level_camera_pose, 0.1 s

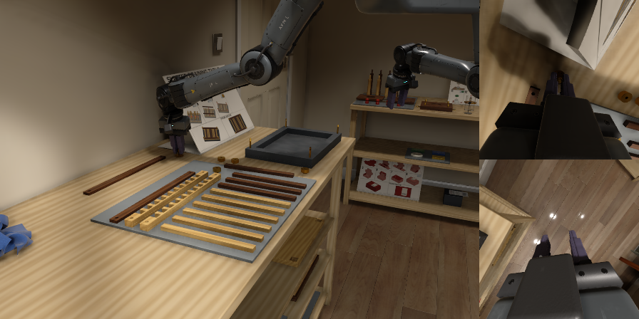R 611 325 1628, 6 94 35, 93 -18 32, 40. L -209 442 1395, 6 96 26, 97 0 -24, 11. Base. Camera 469, 0 32 95, 100 0 0
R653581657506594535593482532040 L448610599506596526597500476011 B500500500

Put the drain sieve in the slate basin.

L447610599506596526597500476000
